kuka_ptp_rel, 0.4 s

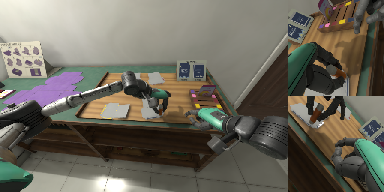R joints 45 55 -45 135 39 -64 33, 460 -84 815, 14 10 -99, 82 54 17, 0, tips 33 78 94, 29 110 121, 6 40 64, -10 37 58, -22 38 54. L joints 71 53 -63 119 62 -60 22, 507 76 823, 0 -8 -100, -76 65 -5, 12, tips 15 -31 124, 21 -59 127, 4 -58 126, -20 -135 106, -20 -37 55. Torso joints 159. Base. Head 18 29. Camera 190 28 1204, 69 27 -67, 30 -95 -7

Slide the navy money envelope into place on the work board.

L: PTP_REL {A1 -1.52, A2 0.18, A3 -0.42, A4 -0.24, A5 -0.79, A6 1.70, A7 -0.11}
L: GRIP(0.0)
